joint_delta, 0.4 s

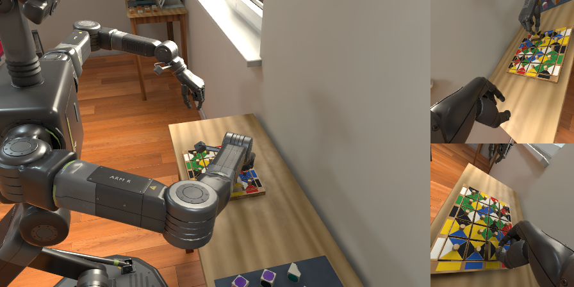R joints 87 30 -97 90 88 -42 -8, 512 -17 57, 0 0 -100, 40 92 0, 1, tips 15 36 124, 16 59 125, 6 44 64, -10 42 58, -22 41 52. L joints 98 82 -101 110 93 -46 -9, 448 347 117, 0 -1 -100, -82 57 -1, 11, tips 15 -28 125, 15 -66 126, 6 -43 74, -10 -40 66, -21 -39 59. Torso joints 255. Base. Camera 275 -806 781, 17 79 -58, 97 -22 -1

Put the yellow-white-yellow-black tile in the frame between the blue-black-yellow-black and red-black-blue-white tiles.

R496499492504470510542499t501506498i501494498m500500500r500500500l501500501 L500500500501496497504499t500501500i500500500m500500500r500500499l500500500 B500500500
